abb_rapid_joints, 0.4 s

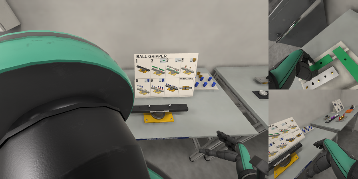R joints -7 12 -26 121 26 -53 44, 383 45 176, -2 76 -65, 100 2 0, 96, tips 15 -12 123, 21 106 124, 4 106 125, -13 107 122, -28 104 102. L joints -15 39 57 61 23 -87 89, 114 733 29, 39 -23 -89, 78 -44 45, 10, tips 15 -30 125, 15 -65 126, 7 -44 70, -10 -40 62, -21 -39 56. Torso joints 435. Base. Head 58 46. Camera 44 68 636, 37 59 -72, 85 -53 0
T_ROB_R: MoveAbsJ [-6.8,12.1,-25.6,121.0,25.8,-53.1,43.6], vmax, fine, tool0;
T_ROB_R: g_MoveTo 96.0;
T_ROB_R: Set_thumb [15.0,-12.0,123.1];
T_ROB_R: Set_index [21.1,105.7,124.2];
T_ROB_R: Set_middle [4.0,106.2,125.3];
T_ROB_R: Set_ring [-12.5,106.7,121.6];
T_ROB_R: Set_little [-28.1,104.4,102.2];
T_ROB_L: MoveAbsJ [-14.9,38.6,57.4,60.6,22.9,-87.1,89.1], vmax, fine, tool0;
T_ROB_L: g_MoveTo 10.0;
T_ROB_L: Set_thumb [15.1,-29.7,124.7];
T_ROB_L: Set_index [15.1,-65.4,125.7];
T_ROB_L: Set_middle [6.7,-44.0,69.7];
T_ROB_L: Set_ring [-9.6,-40.2,61.5];
T_ROB_L: Set_little [-21.1,-39.4,55.8];
Set_torso [435.3];
Set_base [0.0,0.0,0.0];
Set_head [58.0,45.9];

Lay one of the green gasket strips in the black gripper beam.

T_ROB_R: Set_thumb [14.9,-11.9,123.1];
T_ROB_R: Set_middle [3.9,106.2,125.3];
T_ROB_R: Set_ring [-12.6,106.7,121.6];
T_ROB_L: MoveAbsJ [-15.2,38.6,57.7,61.5,22.9,-87.9,89.2], vmax, fine, tool0;
T_ROB_L: g_MoveTo 0.0;
T_ROB_L: Set_thumb [16.1,-38.9,122.7];
T_ROB_L: Set_index [15.8,-57.2,123.1];
T_ROB_L: Set_middle [6.7,-44.0,65.9];
T_ROB_L: Set_ring [-9.6,-41.2,58.7];
T_ROB_L: Set_little [-20.7,-39.6,53.1];
Set_base [0.0,0.1,0.0];
